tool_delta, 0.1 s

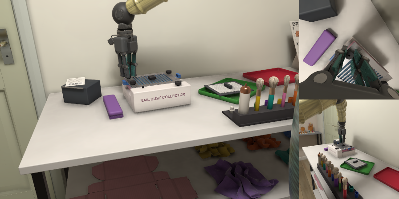R -101 277 1020, 0 100 0, 73 0 68, 22. Base. Camera 387, -2 37 93, 100 4 0

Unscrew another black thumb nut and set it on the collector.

R501499501500500446497 B500500500
